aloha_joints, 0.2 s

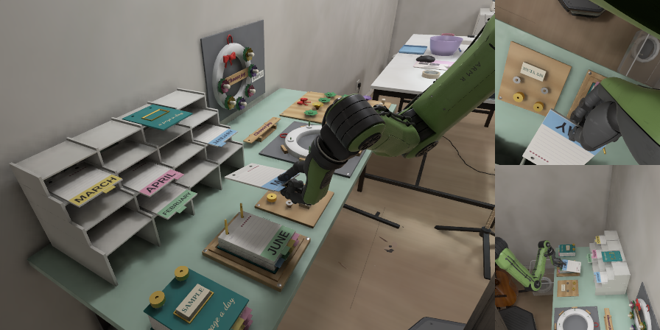R joints 3 28 120 -112 -103, 402 -412 136, 26 -88 -39, -5 39 -92, 0, tips 15 42 123, 24 54 125, 6 53 125, -10 44 55. Torso joints 756. Base. Camera 731 23 518, -41 -74 -53, -86 52 -5
[0.055, 0.496, 2.089, -1.960, -1.800, 0.00, 0.015, 0.042, 0.123, 0.024, 0.054, 0.125, 0.006, 0.053, 0.125, -0.010, 0.044, 0.055, 0.756, 0.000, 0.000, 0.000]

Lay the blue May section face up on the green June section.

[0.053, 0.496, 2.090, -1.960, -1.799, 0.00, 0.025, 0.092, 0.083, 0.016, 0.023, 0.106, 0.004, 0.025, 0.104, -0.010, 0.044, 0.055, 0.756, 0.000, 0.000, 0.090]
